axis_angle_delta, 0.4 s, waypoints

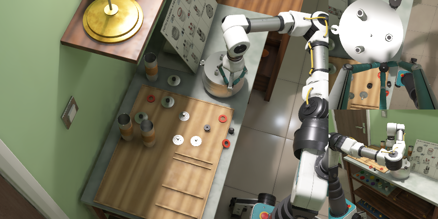R 377 -381 134, 0 0 -100, -92 39 0, 21, tips 0 -16 198, 15 9 199, -15 8 199. Base. Camera 287 607 1747, 17 -44 -88, -96 -29 -4

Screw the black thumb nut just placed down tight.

position: -0.2 -0.1 0.1; rotation: 0.00 0.00 -1.00 58.9; gripper: 0.6; thumb: 0.0 0.6 -0.2; index: -1.4 -0.7 -0.5; middle: 1.3 -0.5 -0.5
base: 0.0 0.0 0.0
